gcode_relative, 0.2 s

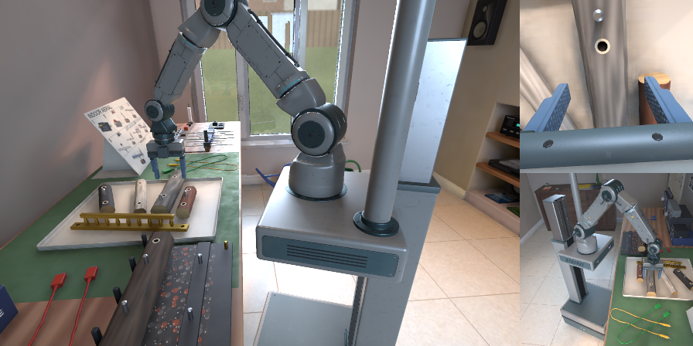R 552 -66 80, 0 1 -100, -96 -30 0, 80. Base. Camera 30 674 461, 24 -88 -41, -97 -26 -2

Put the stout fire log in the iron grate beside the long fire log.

G91 G1 X1.1 Y-1.7 Z-18.7
